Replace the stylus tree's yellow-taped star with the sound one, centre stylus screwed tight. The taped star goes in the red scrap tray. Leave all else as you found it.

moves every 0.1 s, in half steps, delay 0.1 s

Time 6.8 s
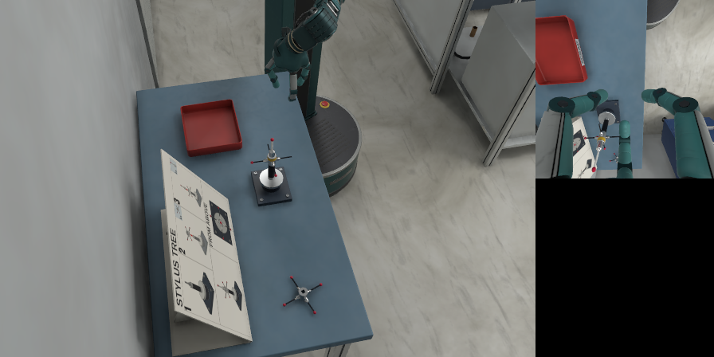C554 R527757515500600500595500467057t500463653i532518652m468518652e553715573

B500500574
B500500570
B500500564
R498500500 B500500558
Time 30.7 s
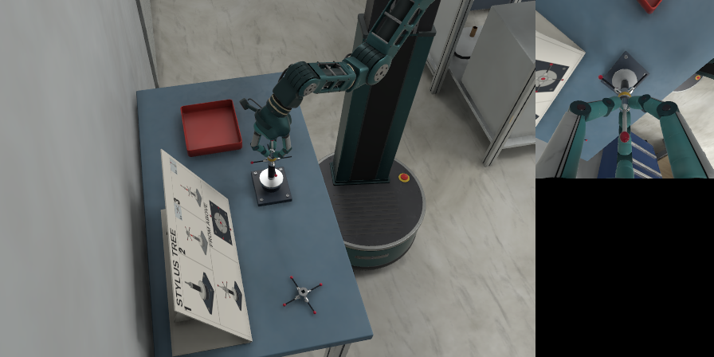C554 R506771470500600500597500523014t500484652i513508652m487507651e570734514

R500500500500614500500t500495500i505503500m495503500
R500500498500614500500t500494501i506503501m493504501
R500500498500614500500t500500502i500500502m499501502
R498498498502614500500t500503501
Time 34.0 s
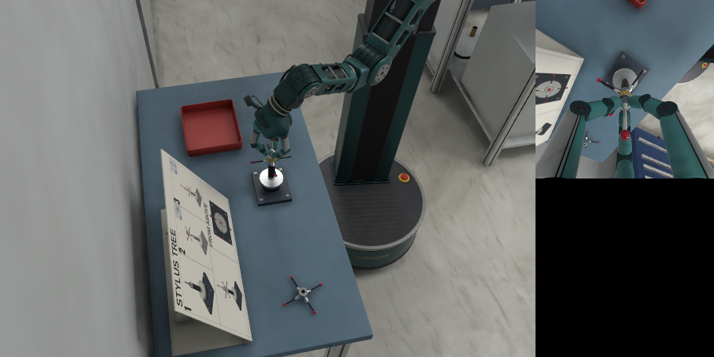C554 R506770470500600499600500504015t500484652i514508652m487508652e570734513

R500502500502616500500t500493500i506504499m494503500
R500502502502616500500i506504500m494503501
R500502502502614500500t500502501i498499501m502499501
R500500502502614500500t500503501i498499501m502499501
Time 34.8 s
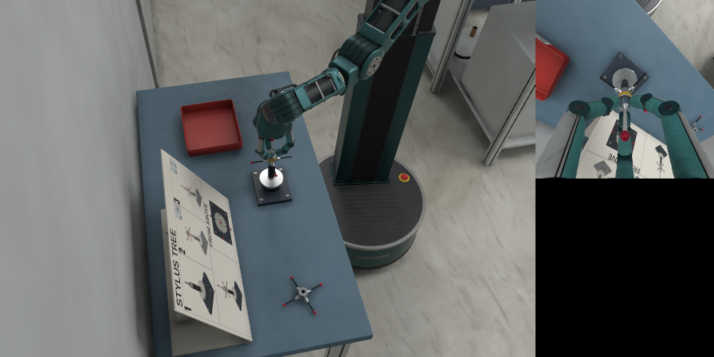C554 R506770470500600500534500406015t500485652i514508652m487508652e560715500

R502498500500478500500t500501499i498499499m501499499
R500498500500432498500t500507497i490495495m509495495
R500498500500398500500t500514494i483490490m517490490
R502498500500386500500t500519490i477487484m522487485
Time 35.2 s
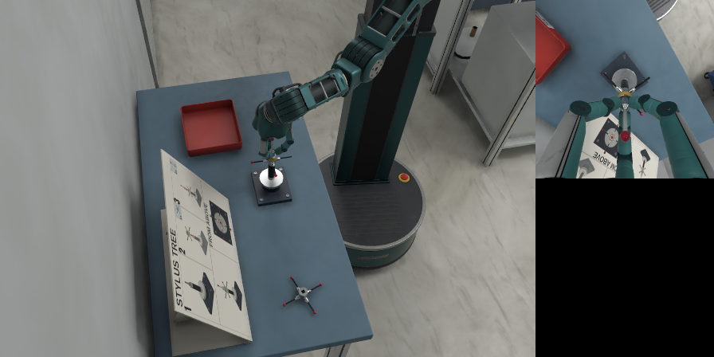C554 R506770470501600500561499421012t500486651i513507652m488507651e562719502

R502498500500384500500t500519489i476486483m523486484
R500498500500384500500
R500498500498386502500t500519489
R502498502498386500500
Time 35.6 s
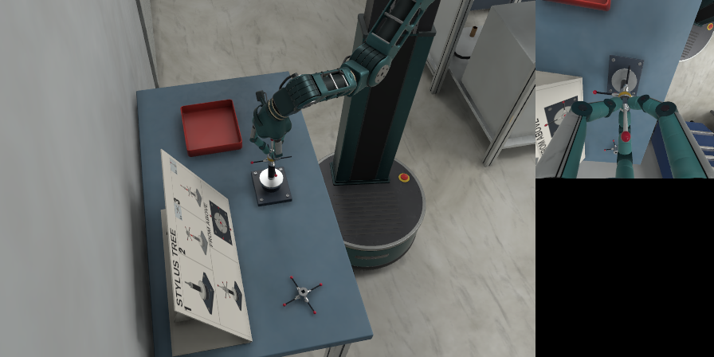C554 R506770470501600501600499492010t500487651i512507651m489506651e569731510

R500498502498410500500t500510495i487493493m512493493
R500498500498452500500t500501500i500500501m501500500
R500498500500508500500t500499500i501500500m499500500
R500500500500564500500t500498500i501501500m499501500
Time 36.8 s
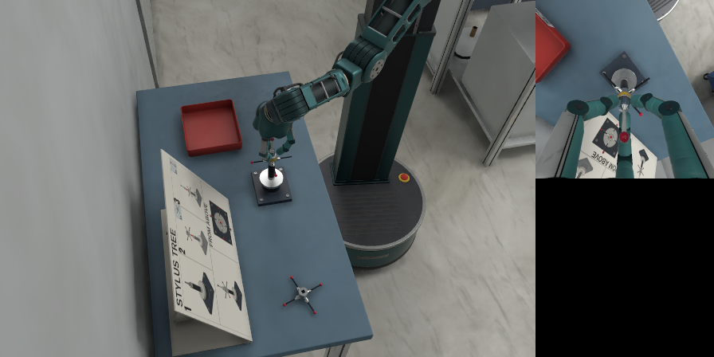C554 R506770470500600500541500409019t500482652i515509653m484509652e560717500

R500498500500516500500t500505498i493496497m507496497
R502498500500506500500t500501500i498499500m501499500
R502500500500478500500t500503499i495497498m504498498
R500500500500432500500t500509496i489493493m511494494
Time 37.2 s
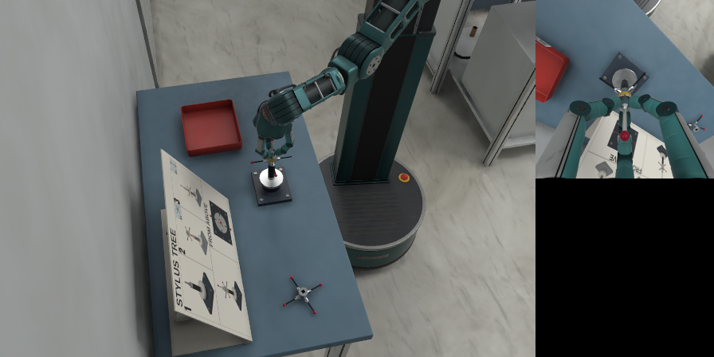C554 R506770470500600500539500408014t500484652i513508653m487508652e560716500

R500500500498398500500t500512494i485491491m515492492
R500500500498386500500t500513493i483490489m516491490
R500498500500384500500t500515492i481489488m518490489
R500498500500384502500t500517491i479488486m520488487
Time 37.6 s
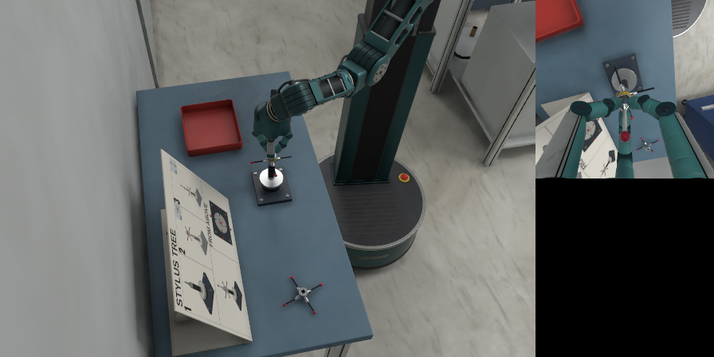C554 R506770470501600500592499462010t500486651i512507652m489507651e568729508

R500498500500386502500t500518490i477487484m522487485
R500498502498386500500t500519489i476486482m523486483
R500498500498410500500t500510495i487492493m512493493
R500498500498452502500t500499500i500500501m500500501
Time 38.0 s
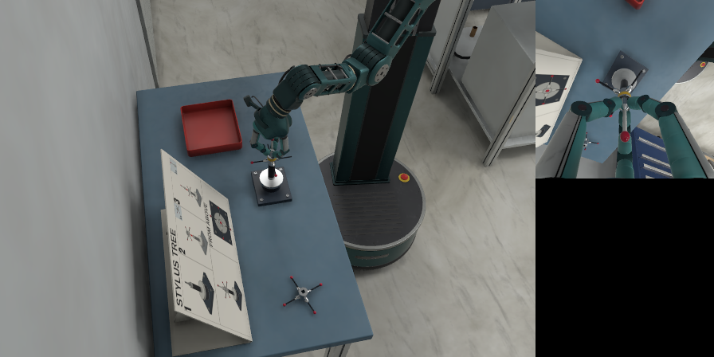C554 R506770470500600500593500537010t500486651i512507652m489506651e570735516

R500498500500508500500i501501500m499500500
R500500500500566500500t500498500m499501500
R500502500500602500500t500498500i502501499m499501499
R500502500500614500500i502501499m498501499
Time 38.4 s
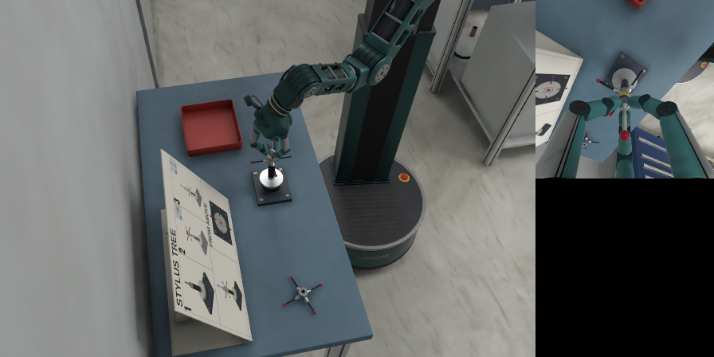C554 R506770470500600500599500513015t500484652i513508652m487508652e570735515

R500500500502614500500t500494500i507504500m493504500
R500500500502614500500
R500500500502614500500t500504501i498499501m502499501
R500500500502614500500t500504501i497498501m503498501
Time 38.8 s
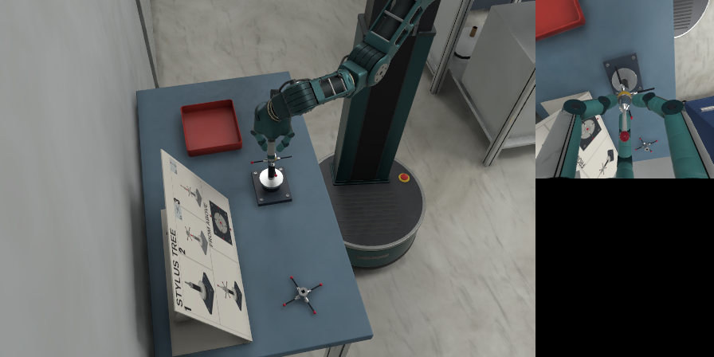C554 R506770470500600499570499429026t500480652i519511652m482511652e565724504

R500498500502590500500t500504500
R498498500500548500500t500504500i495497500m504498500
R500498502500516500500t500506498i493496497m507496497
R502498502500506500500t500513494i484491491m515491491
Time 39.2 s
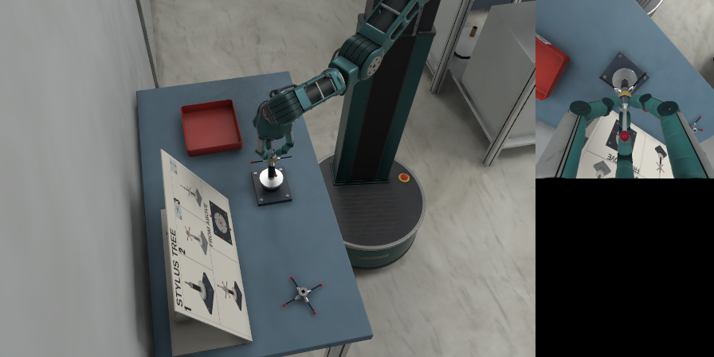C554 R506770470500600500534500406014t500485653i514508653m487507652e560715500

R502498500500478500500t500519489i477487483m522487484
R500498498500432498500t500513493i484491490m516491490
R500498498500398500500t500511494i486492491m514492491
R502496500498386502500t500514492i482490488m517490489
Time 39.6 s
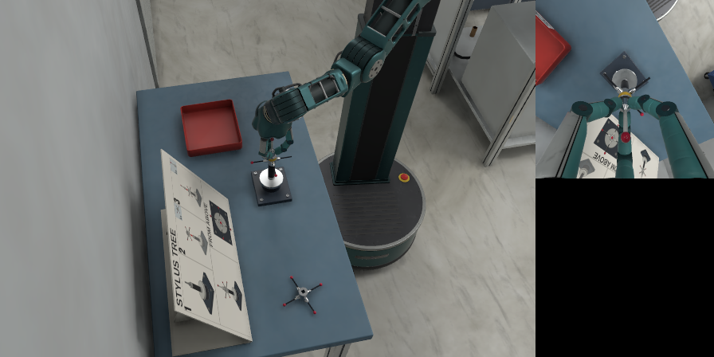C554 R506770470501600500561499420010t500487651i512507651m488507651e562719502

R502498500498384502500t500517491i479488486m520488487
R502498500500384500500t500519489i477487484m522487484
R502498500500386500500
R502498500500386500500
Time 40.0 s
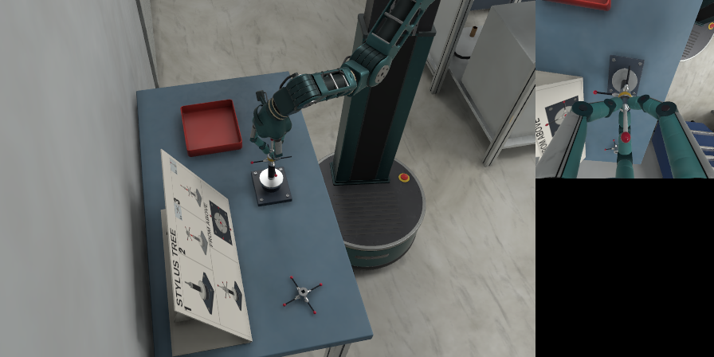C554 R506770470501600501600499502010t500487651i512507651m489507651e570733513

R502496500498408500500t500510495i488493493m512493493
R500496502498450500500t500499500i499500500m500500501
Ri501500500m499500500
R502498500t500498500i501501500m499501500
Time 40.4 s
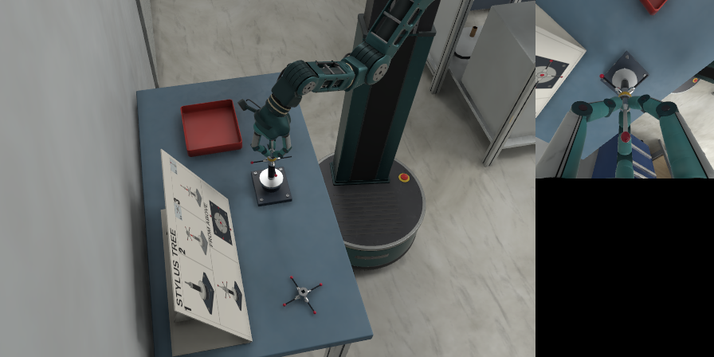C554 R506770470500600500590500544013t500486652i513508652m487508652e570735517

Rt500498500i501501499m499501499
R500500500500500500500t500498499i502501499m498501499
Rt500493500i506503500m494503500
Rm494503501
Rt500495501
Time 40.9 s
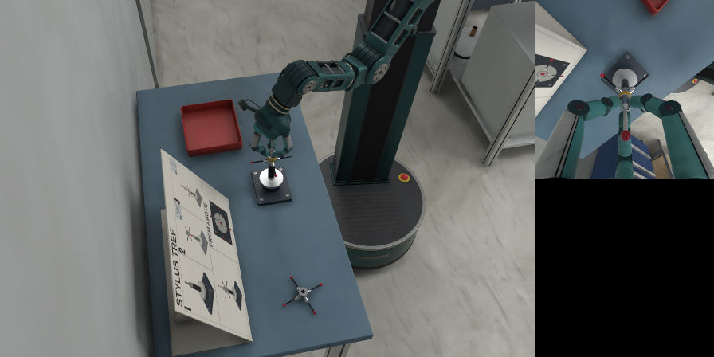C554 R506770470500600500590500544019t500482651i516509651m485509651e570735517

hold
R502502502
Rt500499500
Rm499501500
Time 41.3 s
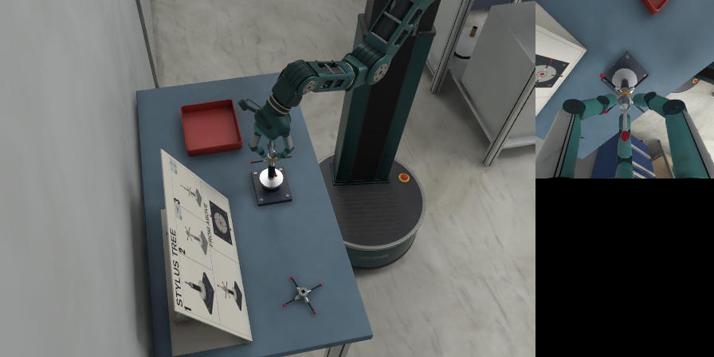C554 R506770470500600500590500543029t500477652i520512652m481511652e570736517

R500500500
hold
R500500500500508500500
R500500500500546500500
R500500500500586500500
R500500498500608500500
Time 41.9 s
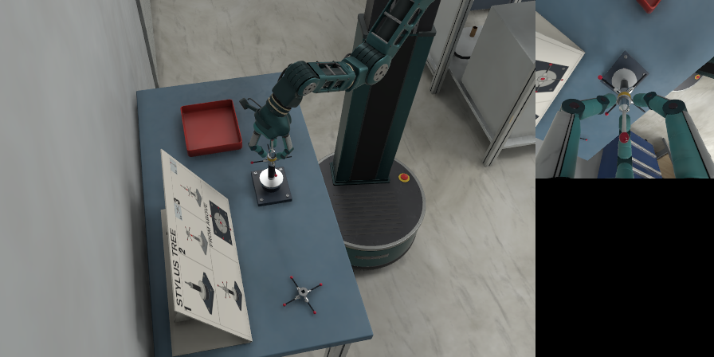C554 R506770471500600500597500523030t500477652i520512652m480512652e570734514

R500500498500614500500
R500500498502614500500
R500500498502614500500t500502500i498499500m501499500
R500498500502614500500t500508500i494496500m506496500
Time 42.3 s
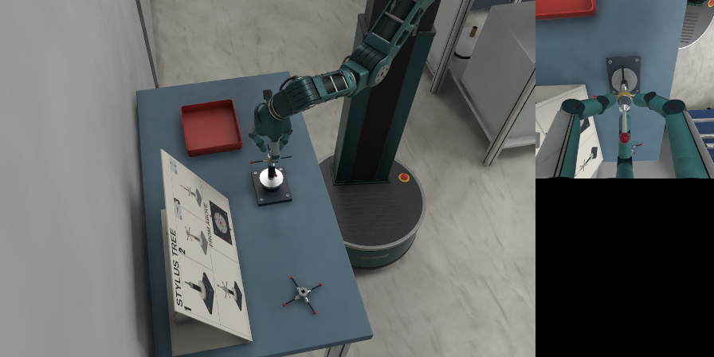C554 R506771470501600499583499445030t500477652i520512652m480512652e566725505

R500498500502606502500t500502500i498499500m502499500
R498498500502570502500t500508496i490494495m511494495
R500498500500530500500t500503500i497499500m502499500
R500500500500508500500i498499501m502499501
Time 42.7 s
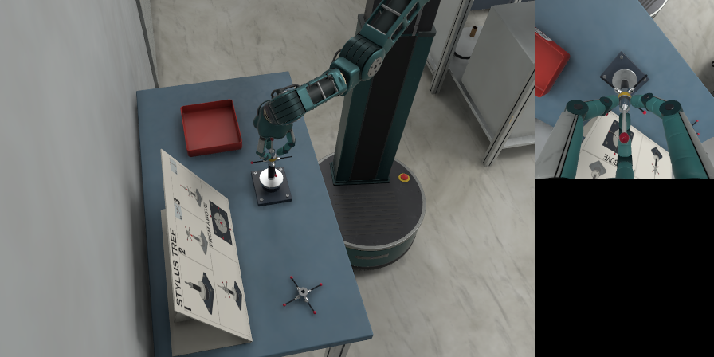C554 R506771470500600500535501406015t500484650i514508650m487508650e560715500

R500500500500496500500t500497501i502501501m498501501
R500500500500456498500t500507497i490494495m510494495
R502500500500412498500t500511495i485491492m515491492
R502500500500390500500t500513494i484491491m516491491
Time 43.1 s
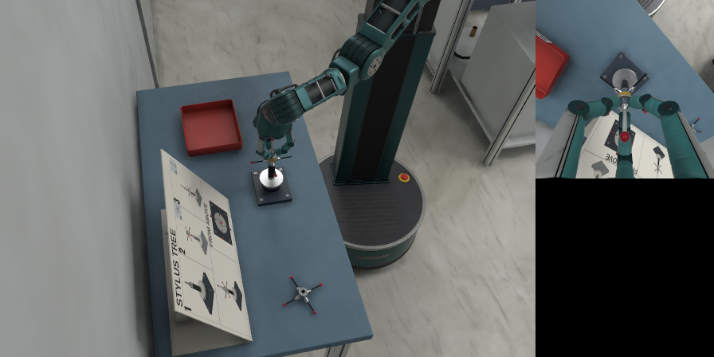C554 R506770470500600500545500410014t500484651i513508651m487507651e561717501

R502500500498384502500t500513493i482490489m517490490
R500500502498384500500t500515492i480489487m519489488
R500500502500384500500t500517491i478487485m521488486
R500500500500386500500t500518490i478487484m522487484
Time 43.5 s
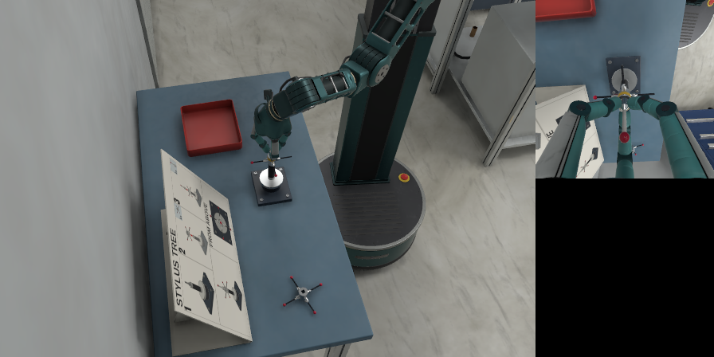C554 R506770470501600500596499471010t500486651i511507651m489506650e569731509

R500500500498394502500t500514493i483490489m517490489
R500498500498430502500t500505498i494496497m506497497
R500498500500476500500t500499500i501500500m499500500
R500500500500538498500t500499500m499501500
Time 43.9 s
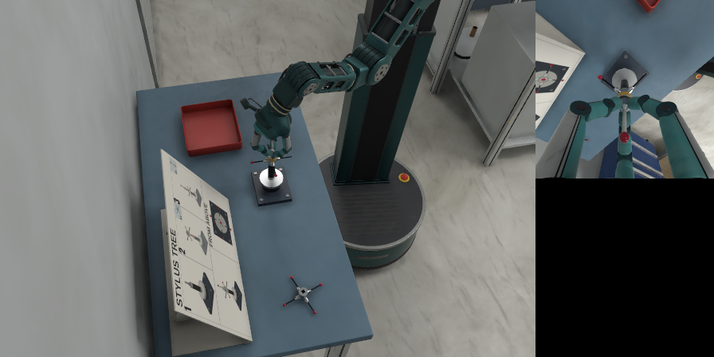C554 R506770470500600500591500542011t500485651i512507651m488507651e570736517

R500500500500588498500t500498500i501501500m499501500
R500500500500610500500t500498500i502501500m499501500
R500500500502614502500t500495500i505503500m495503500
R500500500502614502500t500494500i506503500m494503500
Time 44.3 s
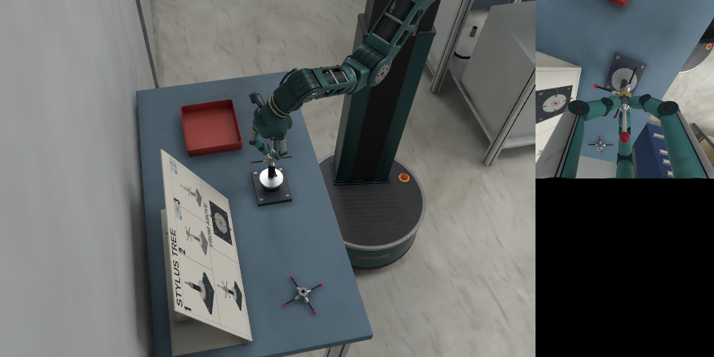C554 R506770470501600499599499483016t500483652i514508651m486508651e569731510

R500500498502614500500t500501501i499500501m500500501
R500500500500614500500t500503501i498499501m501499501
R498498500502606500500m502499501
R498498502502570500500t500505500i496498500m503498500
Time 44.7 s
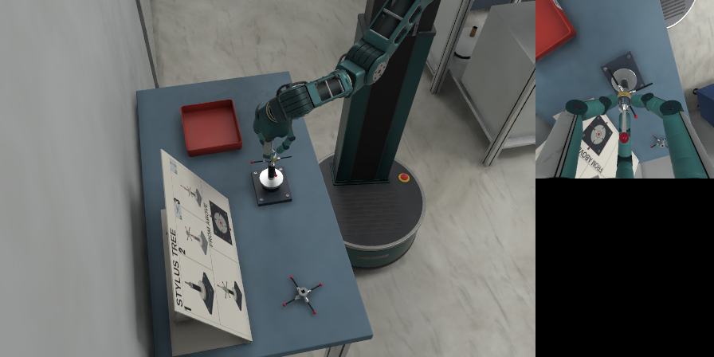C554 R506771470500600499554500416020t500482652i516509652m484509652e561718501

R500498500500530500500m504498500
R502500500500508500500t500501500i499500500m501500500
R500498500500496500500t500506497i493496496m507496496
R500500498500456500500t500511494i486492492m513492492
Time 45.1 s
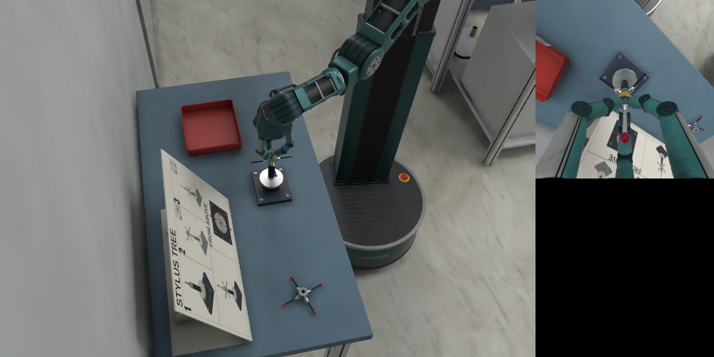C554 R506770471500600500534500406015t500485653i514508652m486508652e560715500

R500502498500412500500t500512494i484491491m515491491
R502500500500390500500t500513493i483490489m516491490
R502498500500386500500t500515492i481489488m518490489
R500498500500384500500t500517490i479488485m520488486
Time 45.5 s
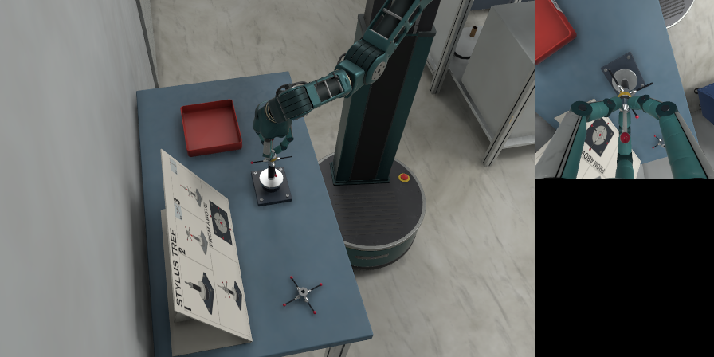C554 R506770470500600500582500443010t500487651i511507651m488507651e567728507

R500500500498386500500t500519489i477487483m523487484
R502498500498386500500
R502498500498392502500t500514492i482489488m517490489
R500498500498430502500t500505498i494496497m506496497
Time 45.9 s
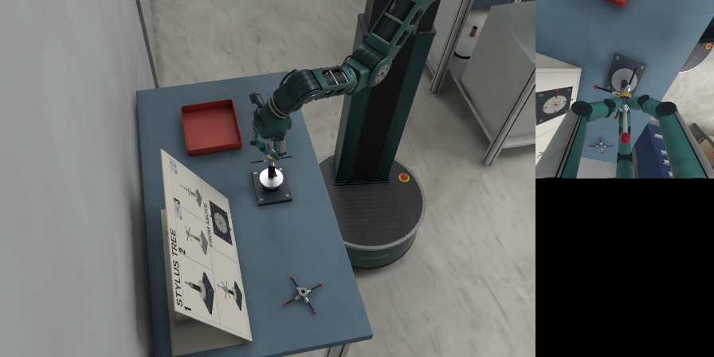C554 R506771470500600500597499522010t500487651i511507651m488507651e570735516

R500498500498478500500t500499500i501500500m499500500
R502500500500538498500t500499500i501501500
R502500500500586498500t500498500i501501500m499501500
R500500500502610500500t500498499i502501499m498501499
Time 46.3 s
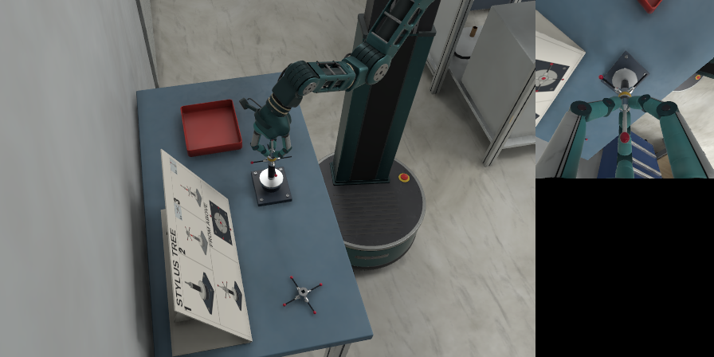C554 R506770470501600500597500524014t500485652i513508652m487507651e570734514

R500500500502614500500t500495499i505503500m495503500
R500500500502614502500t500493500i506503500m495503501
R500500500502614502500t500501501i500500501m500500502
R500498500502614500500t500502501
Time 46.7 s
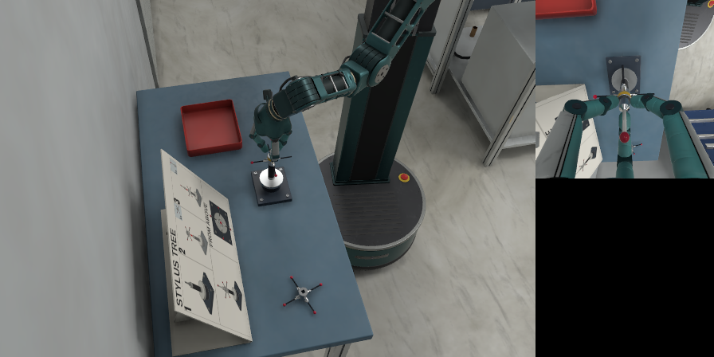C554 R506771470500600500583500445025t500479651i518510651m483510651e566726505

R500498500500608500500t500503501
R498498500500570500500t500504500i496498500m504497500
R498500502502530500500t500505500i496498500
R500500502500508500500t500505498i494497498m507496497
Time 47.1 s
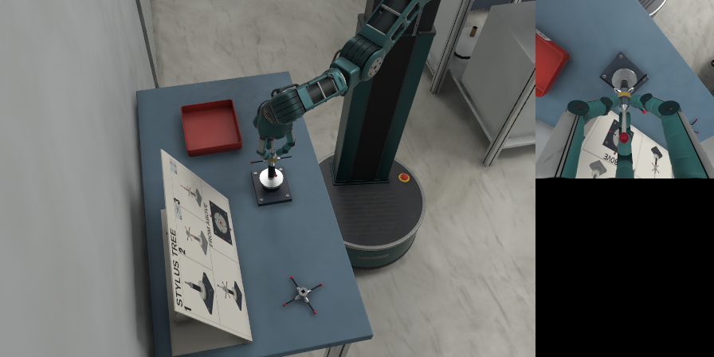C554 R506770470500600500537500407018t500483652i515509652m485508653e560716500

R502498500500496500500t500511495i486492492m515491491
R502500500500456500500t500513493i482490489m518489488
R500500498500412500500
R502498500500390500500t500514492i481489487m519489487
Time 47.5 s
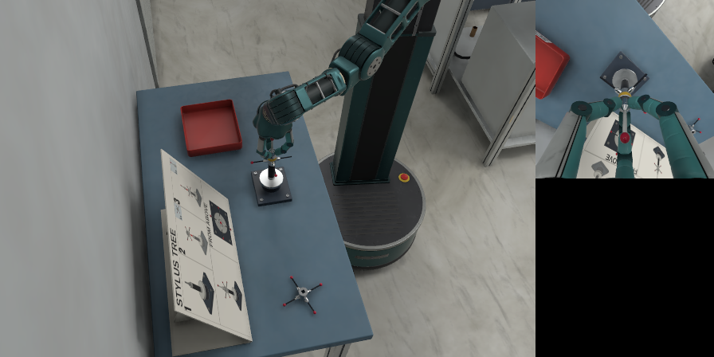C554 R506771470500600500552500415010t500487651i512507651m489507652e563721503

R502498500500386500500t500516491i479488485m522487485
R502498500500384500500t500518489i477486483m524486483
R502498500498384500500
R502498502498384500500
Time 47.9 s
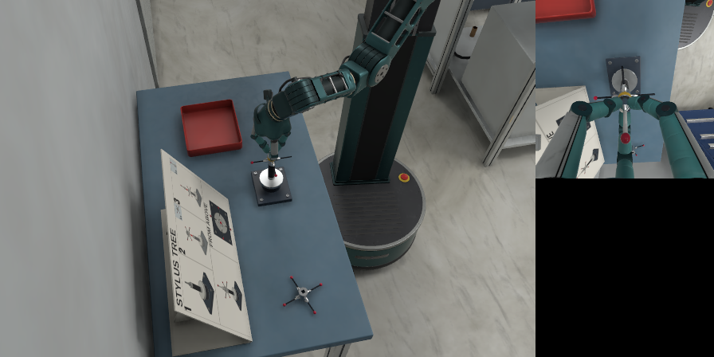C554 R506771470501600501598499481010t500487651i512507651m489506651e570732512

R502498502498392502500t500513493i482490488m518489488
R500498502498430502500t500505498i494496497m507496497
R500498502500478500500t500499500i501500500m499500500
R502498500500538498500t500499500
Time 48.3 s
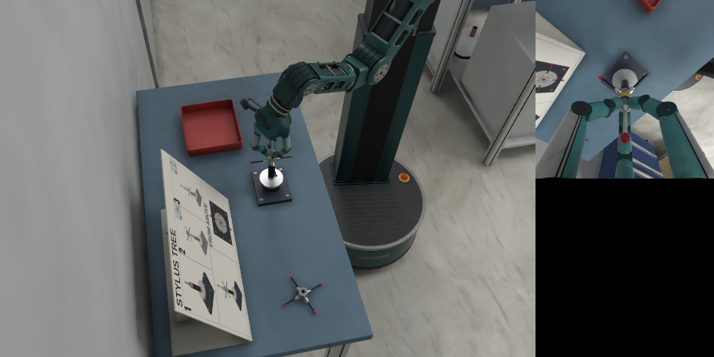C554 R506771470500600500591500541010t500487651i512507651m488507652e571736517

R502500500500586498500t500498499i501501499m499501499
R500500500500610500500t500498499i502501499m499501499
R500500500502616500500t500495500i505503500m494503500
R500498500502614500500t500493501i506503501m493504501
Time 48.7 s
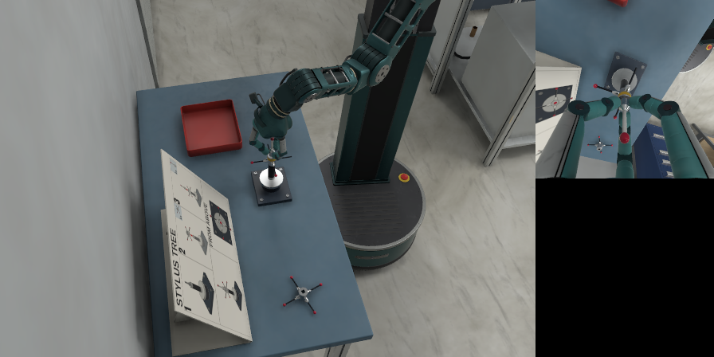C554 R506770471501600499598499483016t500483651i514508651m486508651e569731510

R500498498500614502500t500500501i500500501m501499501
R500500500502614502500t500503501i498499501m503498501
R500500500502606500500
R498498500502572500500t500504500i496498500m504498500
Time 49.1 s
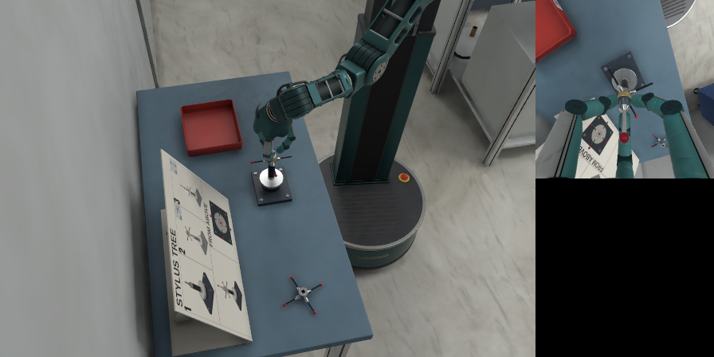C554 R506770470500600500562500422021t500481652i517510652m484509653e564722503

R498498500500532500500t500504500i496498500
R500500500500508500500t500505498i494497497m507496497
R502500500500502500500t500511495i486492492m515491491
Rt500513493i483490489m518489488
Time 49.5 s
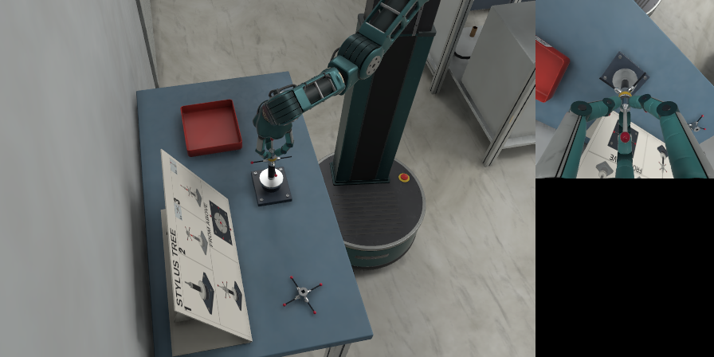C554 R506770471500600500533500406012t500486652i513508652m488507653e559715500

hold
R502498500500492500500
R502498500498454500500i485491491m516491490
R502498500498412498500
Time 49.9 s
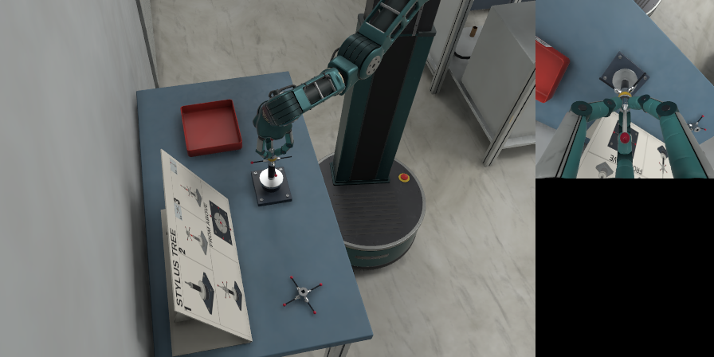C554 R506771470500600500538500407010t500487651i512507651m489506652e561718501

R502498500500390500500t500512493i484491490m517490489
R502498500500384502500t500514492i482489488m519489487
R502498502500384502500t500516491i480488486m521488485
R502498502500384500500i479488486m522487485
